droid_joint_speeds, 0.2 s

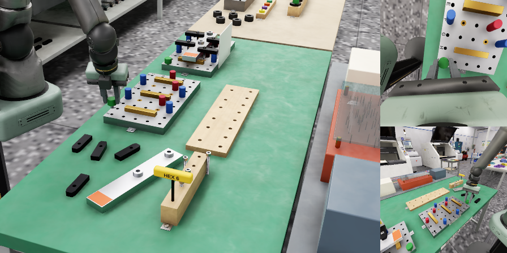R joints 88 12 13 142 24 35 -131, 170 -262 897, 25 17 -96, 57 -82 0, 25. Torso joints 500. Base. Camera -694 -1235 1547, 68 53 -50, 63 -78 3

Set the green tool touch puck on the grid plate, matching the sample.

[0.02, 0.10, 0.01, 0.08, 0.06, -0.17, -0.14, 0.86, 0.000, 0.000, 0.000, 0.00]
